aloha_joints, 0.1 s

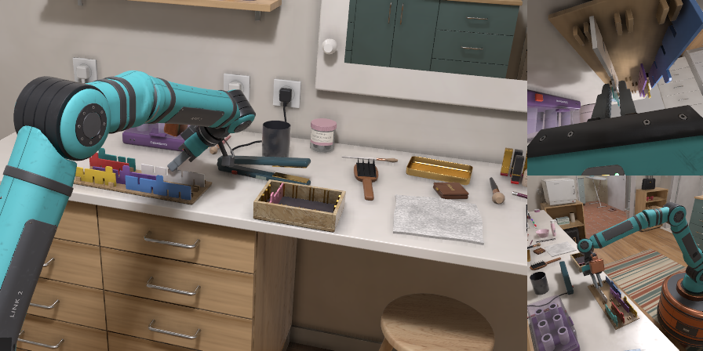R joints -3 29 79 43 83 -111, 892 197 59, -16 68 -72, -97 -24 0, 14. Camera -255 -737 690, 79 46 -41, 52 -85 3
[-0.053, 0.514, 1.385, 0.759, 1.455, -1.934, 0.13]

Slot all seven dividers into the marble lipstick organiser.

[-0.053, 0.514, 1.386, 0.759, 1.455, -1.934, 0.00]
